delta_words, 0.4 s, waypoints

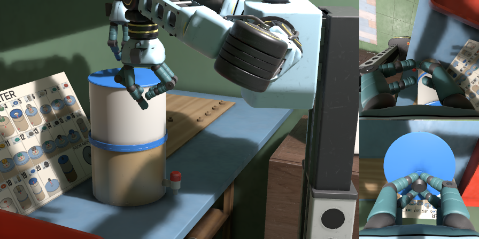R -125 277 1341, 1 100 1, -39 1 -92, 2, tips 19 -8 130, 19 9 130, -19 9 130, -19 -8 130. L -69 324 1095, 0 100 0, -99 0 14, 0, tips 1 0 132, 19 -13 105, -19 -13 106, -19 13 106. Base. Camera 640, 0 31 95, 100 -1 0

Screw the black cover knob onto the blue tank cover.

R down 27 tipaway 0 close 2t500508497i502484492m502487494r502517491 L right 0 tipaway 0t501501500i500500500m500500501r500500500 B500500500
